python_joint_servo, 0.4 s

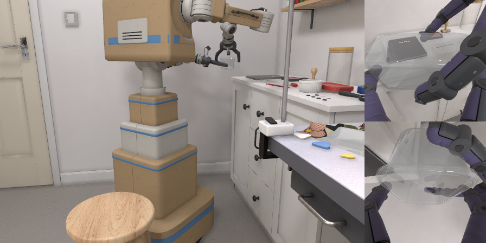R joints 79 37 -70 114 -72 -33 35, 499 -146 916, 59 32 -74, -48 87 0, 113, tips 0 -65 146, 0 64 146. L joints 30 -8 -28 78 -36 -21 105, 497 -138 890, 47 -86 -21, -88 -48 0, 126, tips 0 80 142, 0 -81 142. Torso joints 435. Camera -1031 -978 979, 77 59 -24, 61 -79 -2
right.servo_j([1.384, 0.652, -1.218, 1.989, -1.259, -0.578, 0.610])
right.gripper.move(0.113)
right.move_thumb(0.000, -0.065, 0.146)
right.move_index(0.000, 0.064, 0.146)
left.servo_j([0.519, -0.138, -0.497, 1.356, -0.624, -0.370, 1.826])
left.gripper.move(0.126)
left.move_thumb(0.000, 0.080, 0.142)
left.move_index(0.000, -0.081, 0.142)
torso.move(0.435)

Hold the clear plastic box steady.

right.servo_j([1.392, 0.669, -1.195, 2.027, -1.259, -0.589, 0.659])
right.gripper.move(0.112)
right.move_thumb(0.000, -0.065, 0.147)
left.servo_j([0.519, -0.138, -0.497, 1.357, -0.624, -0.370, 1.826])
left.move_thumb(0.000, 0.056, 0.150)
left.move_index(0.000, -0.046, 0.151)
